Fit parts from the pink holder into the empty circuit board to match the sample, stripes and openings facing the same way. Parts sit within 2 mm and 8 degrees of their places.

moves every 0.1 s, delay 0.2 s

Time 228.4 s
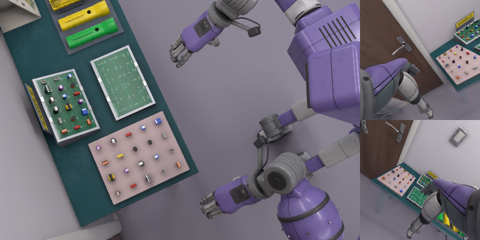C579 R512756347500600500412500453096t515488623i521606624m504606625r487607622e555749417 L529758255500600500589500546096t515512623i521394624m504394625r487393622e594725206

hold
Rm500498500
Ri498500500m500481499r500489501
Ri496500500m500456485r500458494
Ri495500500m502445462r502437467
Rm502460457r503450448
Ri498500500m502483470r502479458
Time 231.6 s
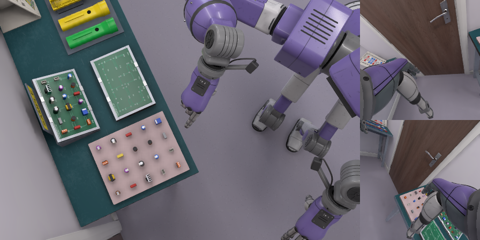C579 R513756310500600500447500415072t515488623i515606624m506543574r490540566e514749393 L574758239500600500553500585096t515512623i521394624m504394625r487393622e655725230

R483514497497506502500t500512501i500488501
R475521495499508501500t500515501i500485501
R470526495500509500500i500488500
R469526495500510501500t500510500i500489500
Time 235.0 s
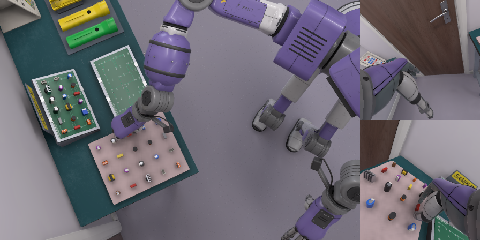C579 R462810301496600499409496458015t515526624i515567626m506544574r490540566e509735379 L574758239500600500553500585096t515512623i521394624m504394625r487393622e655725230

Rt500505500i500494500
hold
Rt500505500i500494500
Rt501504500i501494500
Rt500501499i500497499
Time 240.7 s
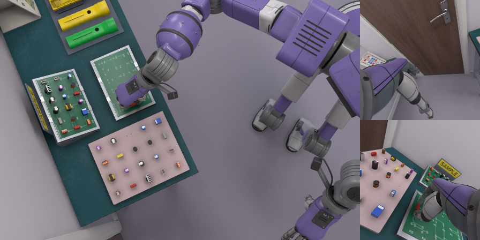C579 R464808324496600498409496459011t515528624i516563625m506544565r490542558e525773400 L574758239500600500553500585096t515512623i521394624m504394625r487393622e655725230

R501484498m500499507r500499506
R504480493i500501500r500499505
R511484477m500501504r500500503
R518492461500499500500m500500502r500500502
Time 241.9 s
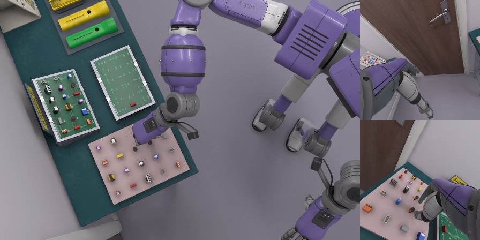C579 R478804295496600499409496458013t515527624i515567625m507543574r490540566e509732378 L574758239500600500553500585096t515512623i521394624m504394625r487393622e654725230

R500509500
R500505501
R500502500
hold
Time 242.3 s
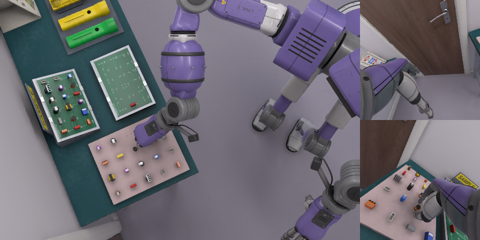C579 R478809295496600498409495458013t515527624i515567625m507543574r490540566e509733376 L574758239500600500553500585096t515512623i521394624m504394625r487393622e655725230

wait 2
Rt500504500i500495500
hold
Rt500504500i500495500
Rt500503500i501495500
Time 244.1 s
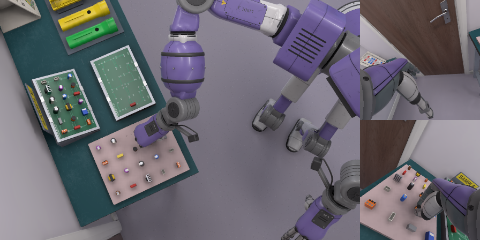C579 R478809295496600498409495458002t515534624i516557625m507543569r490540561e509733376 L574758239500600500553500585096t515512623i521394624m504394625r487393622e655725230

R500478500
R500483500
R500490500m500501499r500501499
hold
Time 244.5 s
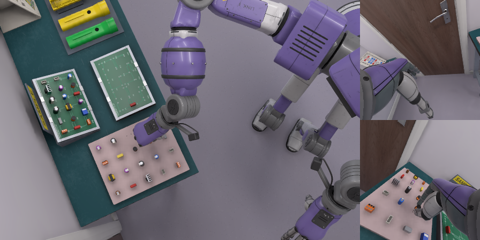C579 R478803295496600498409495458002t515534624i516557625m507543566r490541558e510732378 L574758239500600500553500585096t515512623i521394624m504394625r487393622e655725230

hold
hold
R498497504500496500500
R496495509500490500500
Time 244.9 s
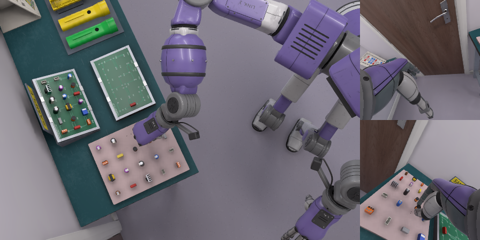C579 R478800295496600498409495458002t515534624i516557625m507544565r490542557e510732379 L574758239500600500553500585096t515512623i521394624m504394625r487393622e655725230

R492495516500481500500
R490498521500473500500
R488501525500468499500e520575529
R487502528501466500500
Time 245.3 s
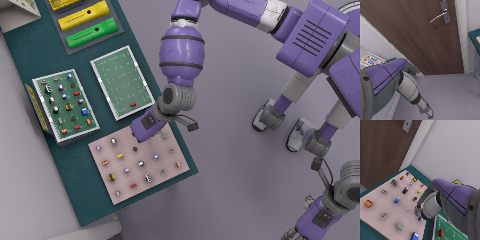C579 R476799298496600498416495445003t515534624i516557625m507544565r490542557e512742387 L574758239500600500553500585096t515512623i521394624m504394625r487393622e655725230

R485501530501464501500
R485501530501463500500
R485500529500463500500
R486500529500463500500
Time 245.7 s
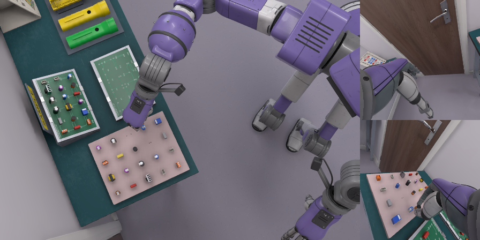C579 R471799310498600496451496413003t515534624i516557625m507544565r490542557e519765396 L574758239500600500553500585096t515512623i521394624m504394625r487393622e655725230

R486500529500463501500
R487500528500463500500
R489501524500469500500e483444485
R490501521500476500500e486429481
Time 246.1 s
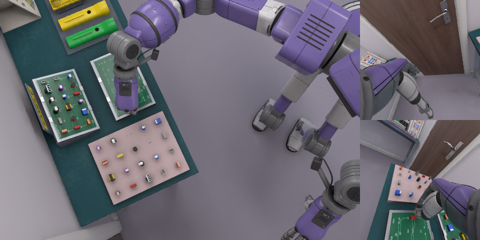C579 R465799322500600496503496400003t515534624i516557625m507544565r490542557e517763394 L574758239500600500553500585096t515512623i521394624m504394625r487393622e655725230

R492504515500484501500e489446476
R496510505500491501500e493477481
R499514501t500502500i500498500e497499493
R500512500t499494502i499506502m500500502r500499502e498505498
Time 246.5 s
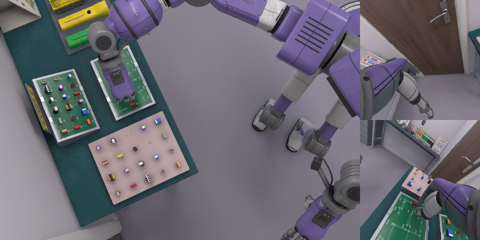C579 R461801331502600496539496408000t516539623i517552623m507544565r490542557e511739385 L574758239500600500553500585096t515512623i521394624m504394625r487393622e655725230

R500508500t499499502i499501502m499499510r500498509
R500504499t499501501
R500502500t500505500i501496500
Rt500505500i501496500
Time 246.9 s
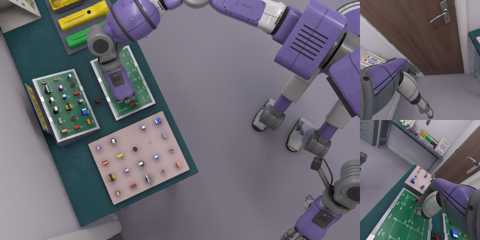C579 R461805331502600496540496409000t515536624i516556625m507544568r490541560e511740384 L574757239500600500553500585096t515512623i521394624m504394625r487393622e655725230

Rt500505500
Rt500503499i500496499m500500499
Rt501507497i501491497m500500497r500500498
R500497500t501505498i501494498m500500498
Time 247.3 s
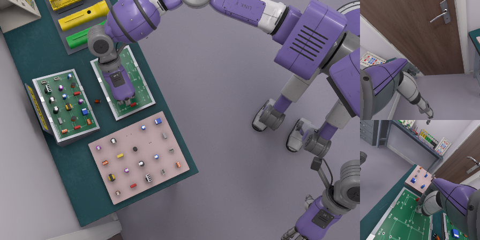C579 R461805331502600496540496409000t515540625i517553626m506543575r490540566e511740384 L574758239500600500553500585096t515512623i521394624m504394625r487393622e655725230

R500492500t500498500i500502500r500500499
R499483500t500491500i499510500m500500502r500500501
R497474500500501500500t500490500i498512500
R486475499499506503500
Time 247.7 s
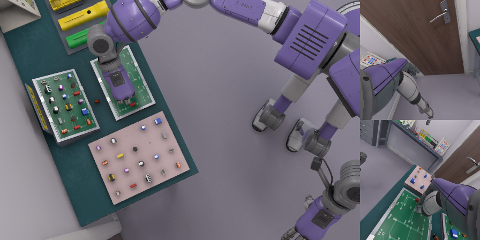C579 R461804331501600496540496409000t515540624i517552626m506543572r490540564e511740384 L574758239500600500553500585096t515512623i521394624m504394625r487393622e655725230

R471485497498513507500
R458494495497519510500
R450499494497523512500
R456506495498520511500e497503490
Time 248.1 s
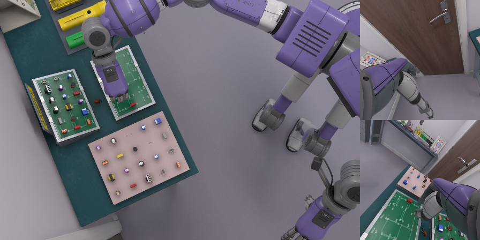C579 R455795331496600495532496405008t515530624i515563626m506544574r490540566e511738384 L574758239500600500553500585096t515512623i521394624m504394625r487393622e655725230

R469514497499514508500e496509492
R483524499499508504500e497513495
R493532499e496514495
R498531500500501501500e497512496
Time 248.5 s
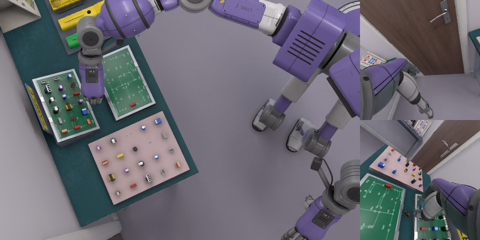C579 R437797329481598495506496400009t515530624i515563626m506544574r490540566e509738379 L574758239500600500553500585096t515512623i521394624m504394625r487393622e655725230

R499521500e499507497
R499512500e499506498 Le500501499
R500511500
R500511500
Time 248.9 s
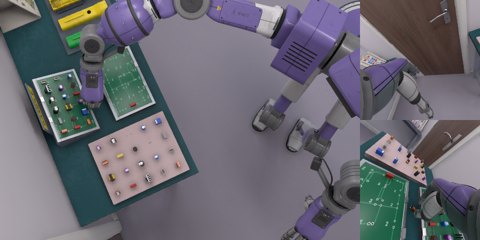C579 R435808329480598495503496400009t515530624i515563626m506544574r490540566e508743377 L574758239500600500553500585096t515512623i521394624m504394625r487393622e655725230

R500509500
R500506500
R500505500
hold
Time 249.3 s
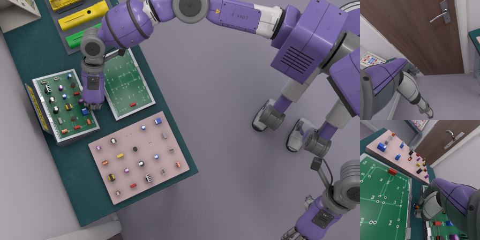C579 R435813329480598495503496400009t515530624i515563626m506544574r490540566e508745376 L574758239500600500553500585096t515512623i521394624m504394625r487393622e654726230

hold
hold
Rt500503500i501496500
Rt500505500i501495500
R500501500i501494500
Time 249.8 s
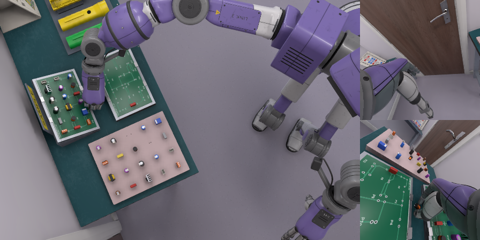C579 R435813329480598495503496400009t515530624i515563626m506544574r490540566e507745375 L574758239500600500553500585096t515512623i521394624m504394625r487393622e654726230

Rt500505500i500494500
Rt500505500i500494500
Rt500503499i500497499
Rt501504498i501497498m500500498r500500498
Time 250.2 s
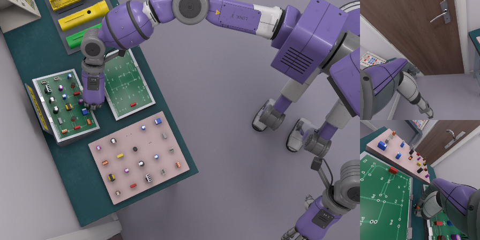C579 R435813329480598495503496400003t515533625i516557626m506543574r490540566e507745375 L574758239500600500553500585096t515512623i521394624m504394625r487393622e654726230

Rm500500497r500500497
Rm500500497
Rm500500497r500501498
hold
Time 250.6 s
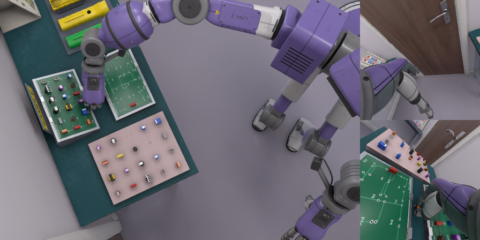C579 R435814329480598495503496400003t515533624i516557625m506544572r490540563e507745375 L574758239500600500553500585096t515512623i521394624m504394625r487393622e654726230

R500499500
R500497500
R500493500
R500490500
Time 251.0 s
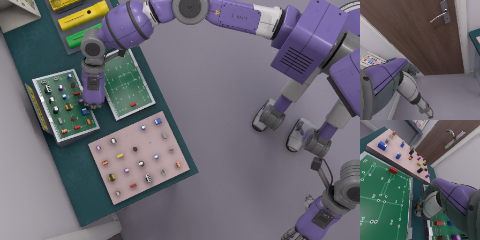C579 R435813329480598495503496400002t515533624i516557625m506544570r490541562e507745375 L574758239500600500553500585096t515512623i521394624m504394625r487393622e654726230

R500488501
R500487500
R500488500
R501491500e501500504
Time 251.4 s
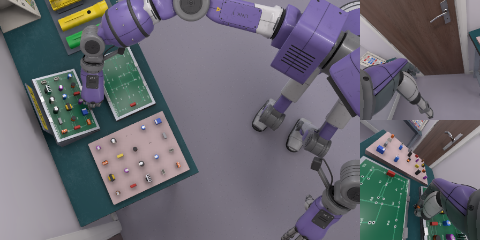C579 R435809329480598495503496400002t515533624i516557625m506544570r490541562e508744377 L574758239500600500553500585096t515512623i521394624m504394625r487393622e654726230

R500495500e501501503
R500498500e501501501
Re500500500
R500500500
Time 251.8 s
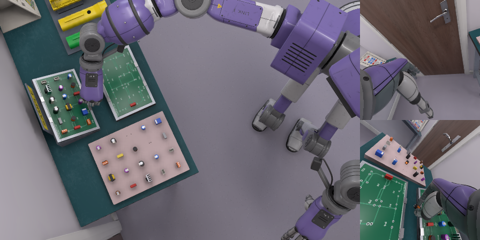C579 R435806329480598495503496400002t515533624i516557625m506544570r490541562e508744378 L574758239500600500553500585096t515512623i521394624m504394625r487393622e654726230

R500499500
R500494500
R500487500
R502477498500501500500
R507473496500503500500
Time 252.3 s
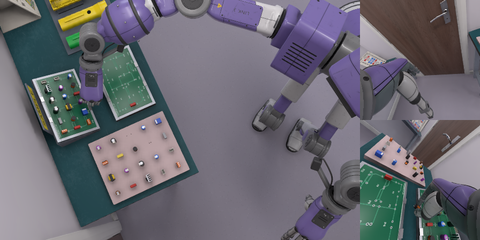C579 R435805329480598495503496400002t515533624i516557625m506544570r490541562e508743379 L574758239500600500553500585096t515512623i521394624m504394625r487393622e654726230

R518481489500509500500
R530492481501515500500
R540497473500519500500e514527532
R545498470500522500500
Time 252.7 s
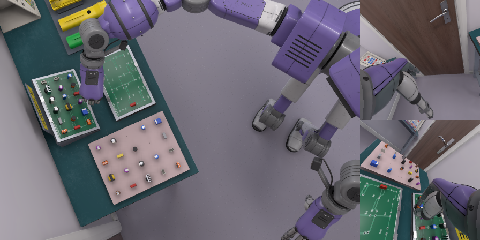C579 R439796327480598497497496400002t515533624i516557625m506544570r490541562e511743386 L574758239500600500553500585096t515512623i521394624m504394625r487393622e654726230

R548499468500525501500
R550499466499526501500
R551499466499525500500
R552500466500525499500
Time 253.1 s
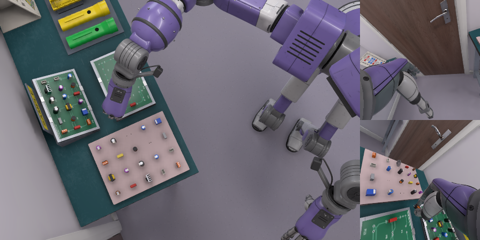C579 R457795315479598504466497406002t515533624i516557625m506544570r490541562e517753396 L574758239500600500553500585096t515512623i521394624m504394625r487393622e654726230

R550500466500525500500
R550500466500526500500
R550500467500526500500e483457439
R549501467500526500500e487461430
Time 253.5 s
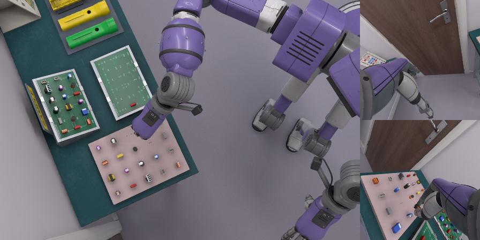C579 R478795301481597511435496424002t515533624i516557625m506544570r490541562e512745389 L574758239500600500553500585096t515512623i521394624m504394625r487393622e654726230

R540506473500521499500
R529511481499514499500
R515521490499508499500
R505529497500503500500
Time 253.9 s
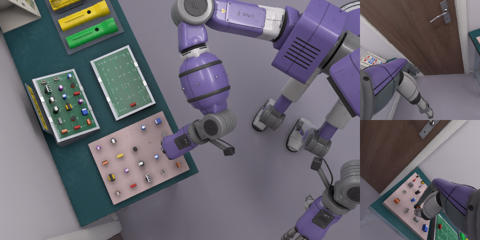C579 R498795288485597517413496451002t515533624i516557625m506544570r490541562e507730362 L574757239500600500553500585096t515512623i521394624m504394625r487393622e654725230

R500527500
R500518500
R500511500
R500507500
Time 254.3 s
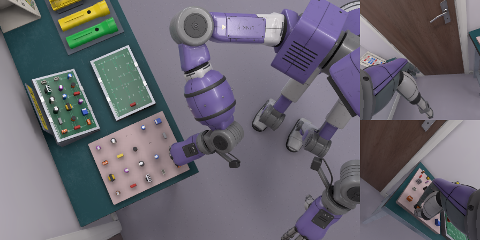C579 R502806285487597518410496458002t515533624i516557625m506544570r490541562e506730353 L574758239500600500553500585096t515512623i521394624m504394625r487393622e654726230

R500506500
R500504500
hold
R500500500
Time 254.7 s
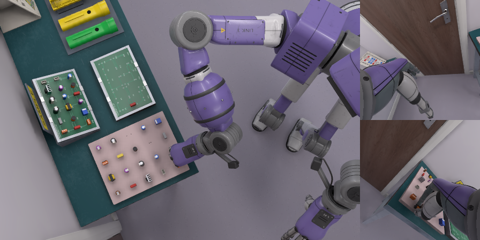C579 R502809285487597518410496458002t515533624i516557625m506544570r490541562e506732352 L574758239500600500553500585096t515512623i521394624m504394625r487393622e654726230

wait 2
Rt500502500i500498500
Rt500501500i500499500
Rt500499500i500501500
Rt500498500i500502500
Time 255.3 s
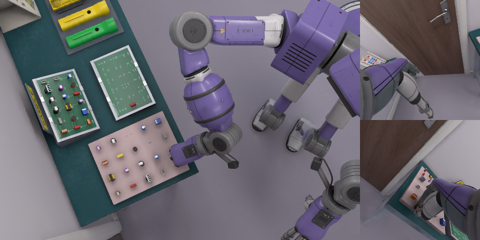C579 R502810285487597518410496458003t515533624i516557626m506544570r490541562e506732351 L574758239500600500553500585096t515512623i521394624m504394625r487393622e654726230

Rt500498500i500502500
Rt500497500i499503500
Rt500495500i499508500m500500502r500499502
Rt500497500r500499503
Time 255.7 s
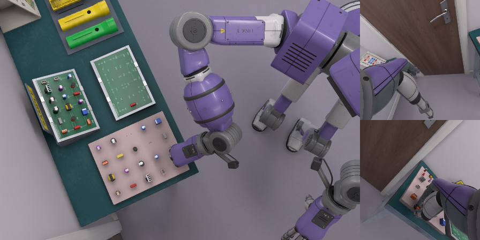C579 R502810285487597518410496458006t515531624i516559626m506544570r490541562e506732351 L574758239500600500553500585096t515512623i521394624m504394625r487393622e654726230

Rt500498500m500500502r500499503
Rm500500502r500500502
Rm500500502
hold
Rm500500501
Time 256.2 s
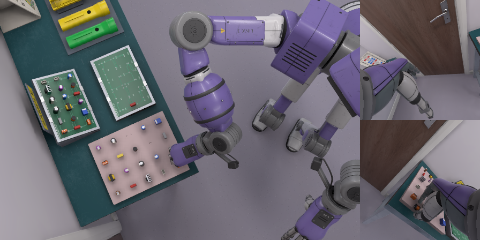C579 R502810285487597518410496458013t515527624i515566626m506544573r490540565e506732351 L574758239500600500553500585096t515512623i521394624m504394625r487393622e654726230

hold
R500499500
R500497500
R500495500
R500492500499500499500
R500489501496500498500
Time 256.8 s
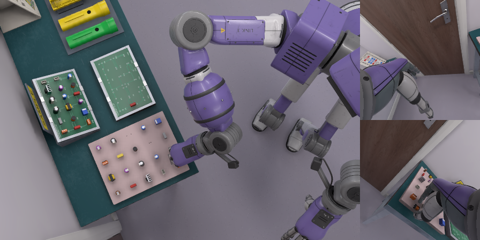C579 R502809285487597518410496457013t515527624i515567626m506544574r490540566e506732352 L574758239500600500553500585096t515512623i521394624m504394625r487393622e654726230

R499488501493500497500
R499489502490500496500
R499492502489500494500
R499495502490500495500
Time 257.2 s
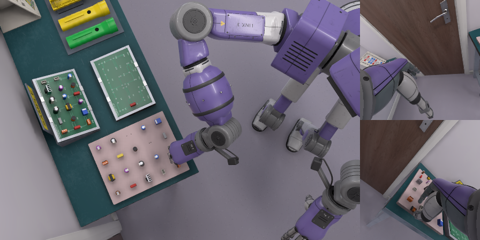C579 R502805285490599511409495458013t515527624i515567626m506544574r490540566e506731356 L574758239500600500553500585096t515512623i521394624m504394625r487393622e654726230

R499498501494499497500
R500499500497499499500
R500500500498500499500
hold
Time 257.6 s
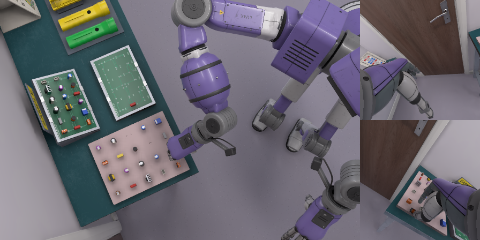C579 R502803285496600499410496458013t515527624i515567626m506544574r490540566e507734366 L574758239500600500553500585096t515512623i521394624m504394625r487393622e654726230

hold
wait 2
R500500501499500500500t501501500i500497500
R500500501497500499500t500504499i500495499m500500499r500500499
R499500502492500497500t500502500i499498500m500500501r500500501
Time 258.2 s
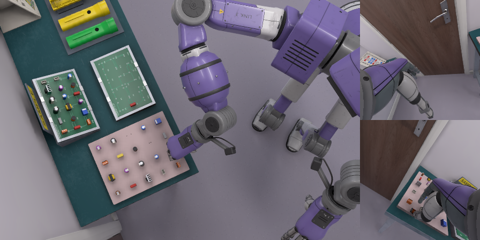C579 R502803285496600498409496458013t515527624i515567626m506544574r490540566e507735367 L574758239500600500553500585096t515512623i521394624m504394625r487393622e654726230

R499500503487500495500r500500501
R499500504485500494500i500501500m500500501
R499500504484499494500
R499501503484499494500
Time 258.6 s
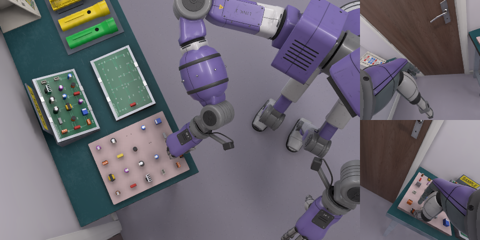C579 R502803286500599487409495458010t515529624i515564626m506543574r490540566e508738374 L574758239500600500553500585096t515512623i521394624m504394625r487393622e654726230

R499502503484499494500
R499501503484499494500
R499501504483499494500
R499502504483499495500
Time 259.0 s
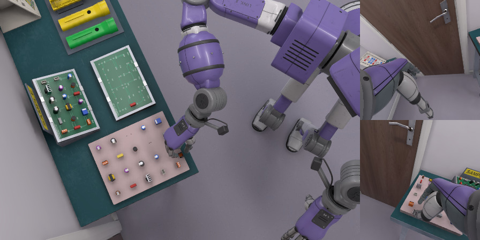C579 R502803286509593465409493459010t515529624i515564625m506543575r490540566e512746387 L574758239500600500553500585096t515512623i521394624m504394625r487393622e654726230

R498503504484499495500
R498503503485499494500
R499505502486499494500
R500507502489500496500
